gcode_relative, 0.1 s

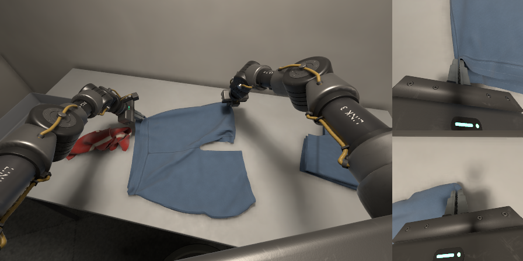R 765 -295 44, 47 -3 -88, -8 -100 -1, 3. L 743 133 39, 22 -49 -84, -96 6 -28, 2. Base. Head -10 52. Camera 124 -13 693, 61 -11 -79, -17 -98 0

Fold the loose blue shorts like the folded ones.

T1 G91 G1 X5.9 Y-0.7 Z-1.1 A-0.1 B-1.6 C0.4 S0.0
T2 G91 G1 X0.0 Y0.0 Z0.0 A0.0 B0.0 C0.0 S1.3
